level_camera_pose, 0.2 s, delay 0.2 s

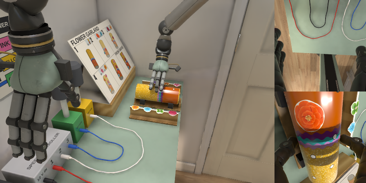R 100 488 810, -14 80 -59, -19 -61 -77, 73, tips 0 -50 145, 23 87 141, 0 41 143, -23 87 141. L -158 249 294, 0 100 0, 25 0 97, 126, tips 0 76 145, 23 -74 147, 0 -74 147, -23 -74 147. Base. Camera 556, 0 52 85, 100 0 0
R525622453486580441481439423073t500500500i500500500m500500500r500500500 L461562324500600500525500597126t500500500i500500500m500500500r500500500 B500500500

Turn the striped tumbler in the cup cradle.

R525622453486580441481440423091t500494500i500512492m500512504r500512492
